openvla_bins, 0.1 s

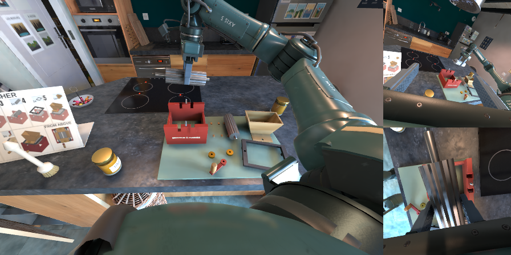R -21 -189 480, -14 72 68, -12 -69 71, 52. L -491 6 21, 44 -57 69, 88 13 -46, 110. Base. Head -28 44. Camera 495, 0 -72 -70

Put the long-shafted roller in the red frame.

123 130 130 131 111 113 94 128 128 128 128 128 128 255 128 128 128 128 128
